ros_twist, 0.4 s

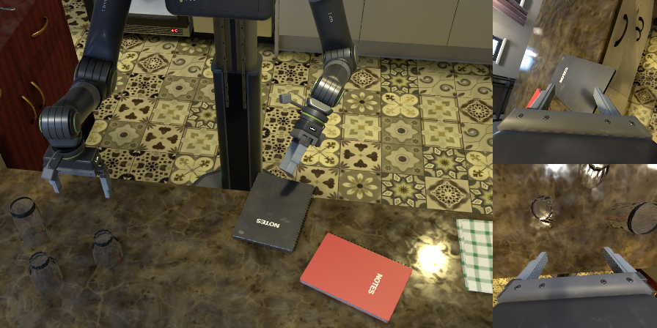R 641 -234 130, 0 0 -100, 0 -100 0, 110. L 468 222 81, 69 -38 -62, -72 -23 -66, 76. Camera 1482 296 1175, -67 -12 -73, -15 99 -2

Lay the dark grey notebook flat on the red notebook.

right_twist: {linear: {x: -0.001, y: 0.000, z: 0.000}, angular: {x: 0.00, y: 0.00, z: 0.00}}
right_gripper: {position: 0.110}
left_twist: {linear: {x: -0.048, y: -0.004, z: -0.083}, angular: {x: 0.80, y: -0.59, z: -0.02}}
left_gripper: {position: 0.076}
